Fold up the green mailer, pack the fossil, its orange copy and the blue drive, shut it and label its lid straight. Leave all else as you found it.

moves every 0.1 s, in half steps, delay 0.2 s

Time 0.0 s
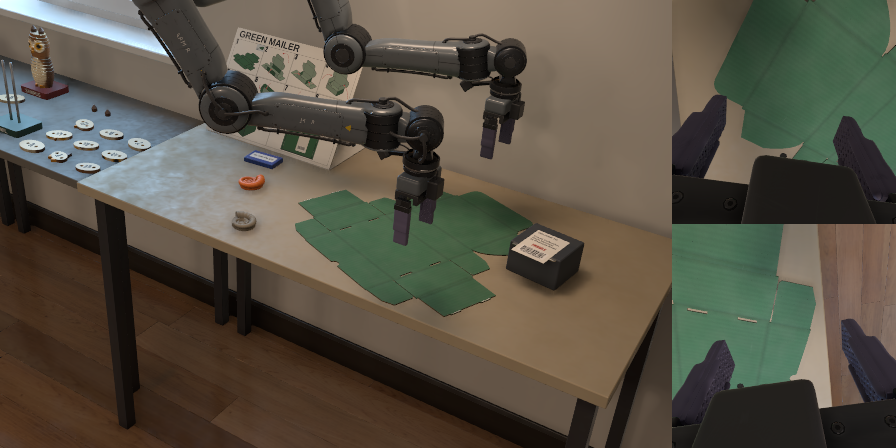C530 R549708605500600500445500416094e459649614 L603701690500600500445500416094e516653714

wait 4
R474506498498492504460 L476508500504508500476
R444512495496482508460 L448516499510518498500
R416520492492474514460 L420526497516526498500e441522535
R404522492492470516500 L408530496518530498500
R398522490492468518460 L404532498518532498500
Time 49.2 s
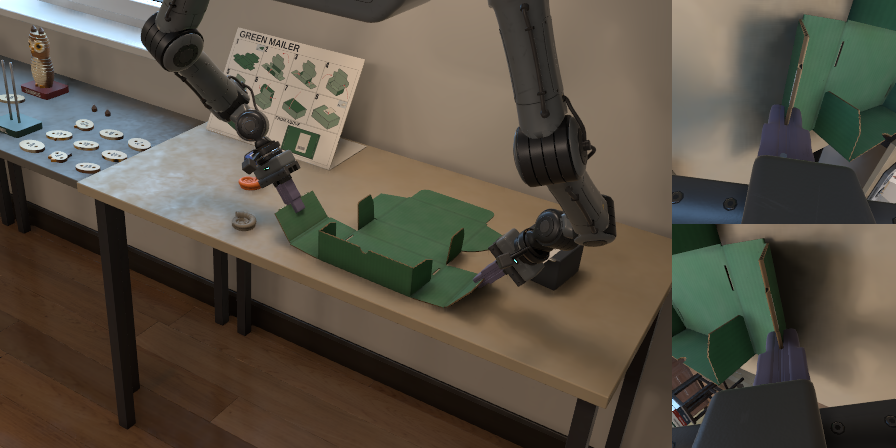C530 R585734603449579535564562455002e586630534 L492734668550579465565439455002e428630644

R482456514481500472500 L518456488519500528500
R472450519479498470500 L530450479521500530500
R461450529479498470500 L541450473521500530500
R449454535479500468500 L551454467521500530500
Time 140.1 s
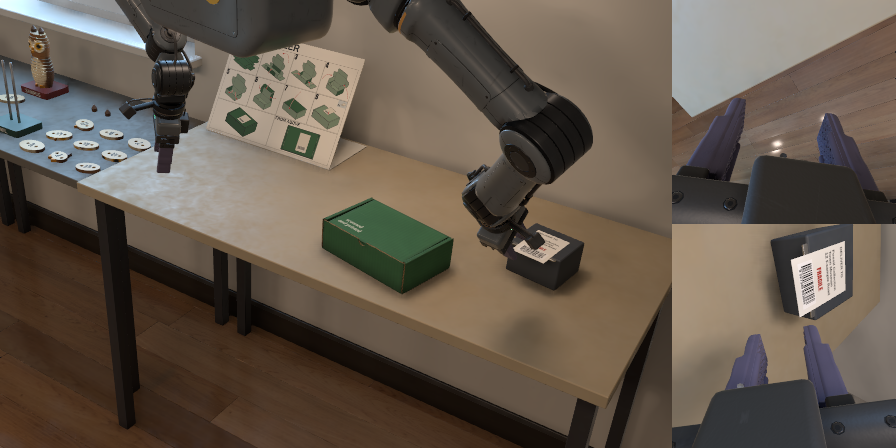C530 R603711602545574551549433555034e579612506 L419709677482597519523523405064e382589698

hold
hold
hold
hold
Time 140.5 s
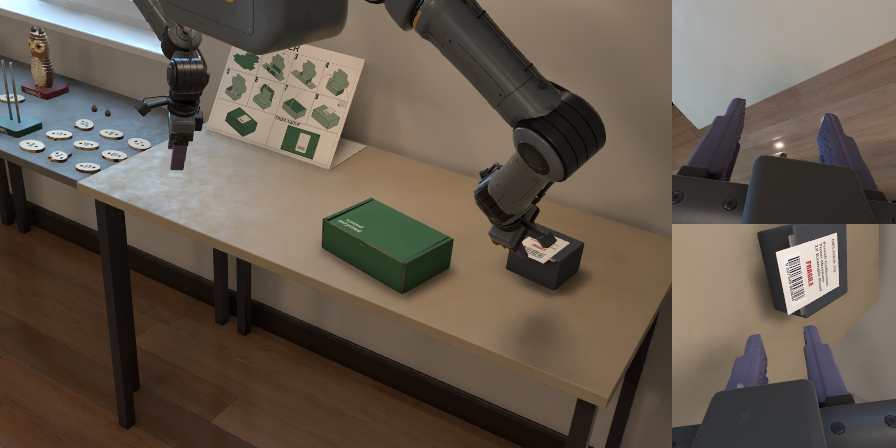C530 R605712602545574550550433555034e580612506 L421710678482597519522523405064e383589699

hold
R502514510510500490500
R504528520522500480500
R502540526533500473500
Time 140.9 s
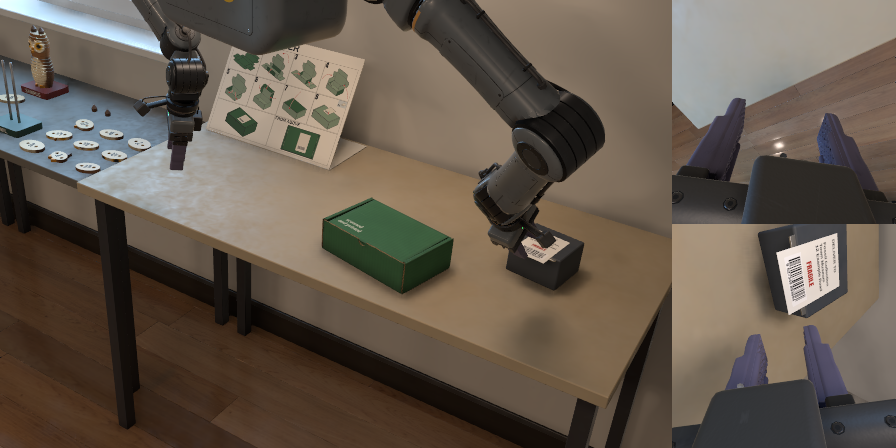C530 R606712603546573551549431554034e579614507 L421710678482597519522523405064e383589699

R505544530539500465500
R505542530539500465500
R505534530535500469500e413590574
R509530530529500473500e408578582
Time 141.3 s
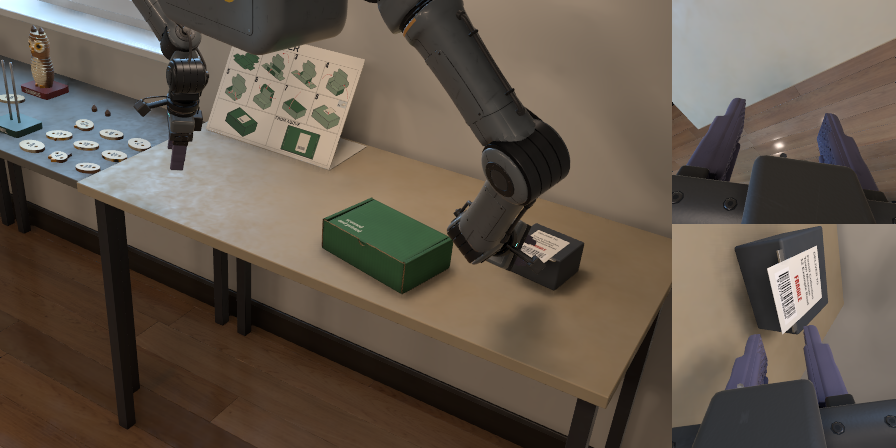C530 R607722610560542568529409531034e566632518 L421710678482596519522523405064e383589699

R517524532518500480500e431556581
R525514534510502490500
R527504529506502496500
R518502518502500498500
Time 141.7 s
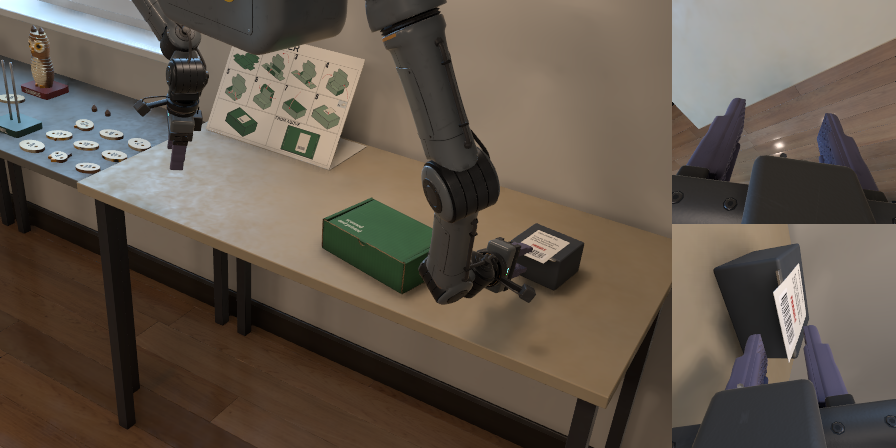C530 R610727616564523573515403517034e552645534 L421710678482596519522523405064e383589699

hold
hold
R500500500
hold
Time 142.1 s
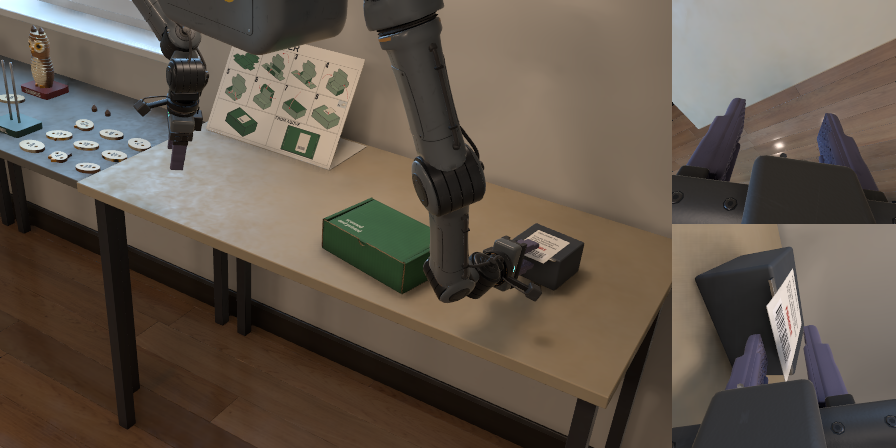C530 R613727619565521573514402515034e551646538 L421710678482597519522523405064e383589699

R500500500500500500466
hold
R500502500
hold
R500500502
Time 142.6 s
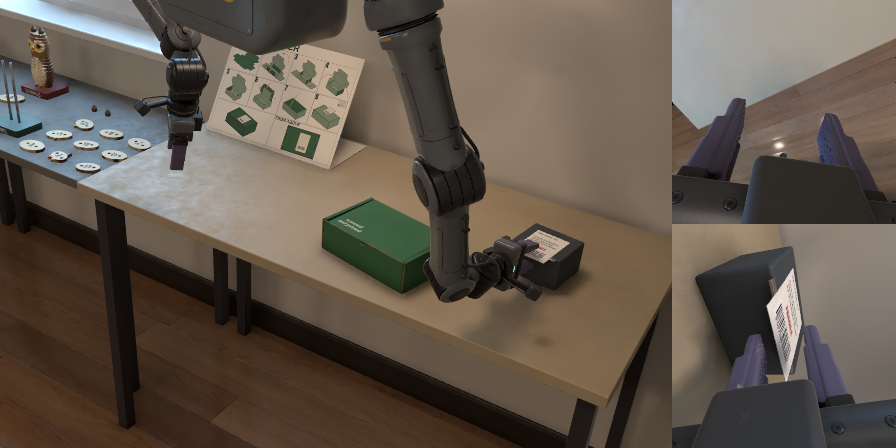C530 R613727619565521573514402516027e551646539 L421710678482597519522523405064e383589699

hold
hold
hold
hold
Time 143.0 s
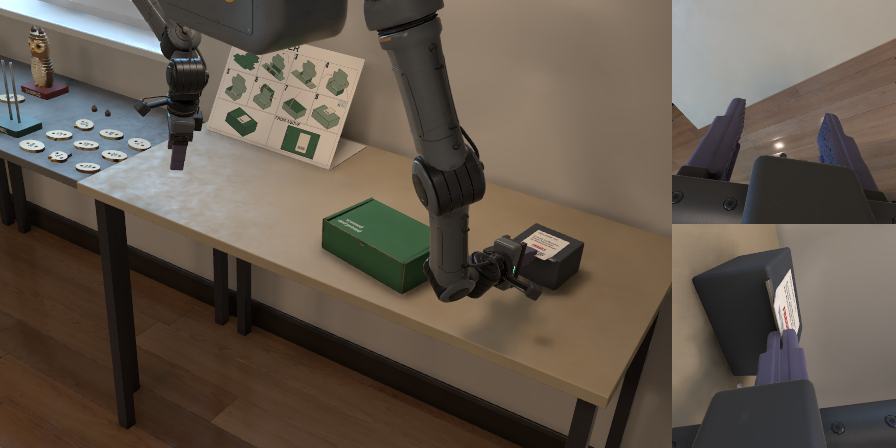C530 R613726620565520573513402515000e551646539 L421710678482597519522523405064e383589699

R494490494
R490472488 L504500500
R480452478 L532500497496508498500
R472436477 L566500495494514496500
